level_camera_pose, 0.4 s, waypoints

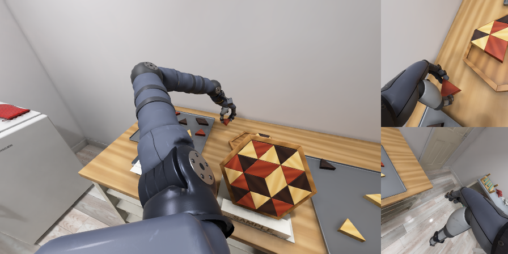R 577 184 -202, 0 100 0, 98 0 18, 96, tips 15 -12 123, 21 106 124, 4 106 125, -13 107 122, -28 104 102. L 199 445 652, -1 100 0, -89 0 -47, 36, tips 15 -21 124, 24 -72 125, 6 -71 125, -10 -42 58, -22 -41 52. Base. Head 80 37. Camera 525, 0 61 80, 100 0 0
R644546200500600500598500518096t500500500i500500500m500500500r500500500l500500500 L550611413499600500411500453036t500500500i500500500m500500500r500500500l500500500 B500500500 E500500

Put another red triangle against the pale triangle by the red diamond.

L574612402500600500402500478021t501493499i499505499m500504499r500499499
